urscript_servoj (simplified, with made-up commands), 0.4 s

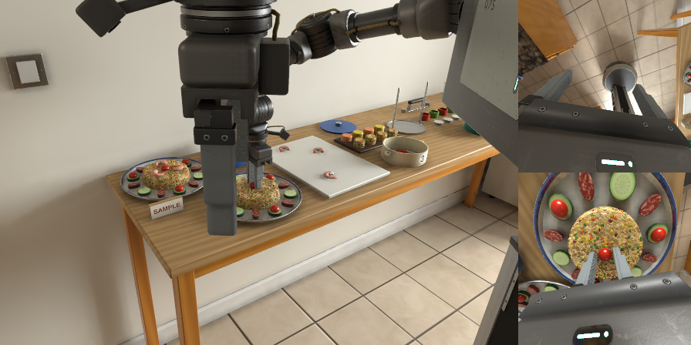R joints 73 38 -99 82 -69 -10 100, 535 -321 57, 0 0 -100, -54 84 0, 31. L joints 139 38 -135 99 -75 35 140, 514 370 441, 0 0 -100, 0 -100 0, 110. Torso joints 889. Camera 477 669 604, 4 -89 -46, -100 -5 1
right: servoj([1.2827, 0.6584, -1.7265, 1.4231, -1.2040, -0.1754, 1.7511])
right: rq_move(184)
left: servoj([2.4278, 0.6619, -2.3486, 1.7203, -1.3049, 0.6076, 2.4494])
left: rq_move(0)
set_torso([0.889])

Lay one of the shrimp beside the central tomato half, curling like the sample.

right: servoj([1.3276, 0.7742, -1.7092, 1.6300, -1.2668, -0.1911, 1.9407])
right: rq_move(147)
left: servoj([2.4305, 0.6609, -2.3473, 1.7220, -1.3067, 0.6093, 2.4512])
set_torso([0.888])
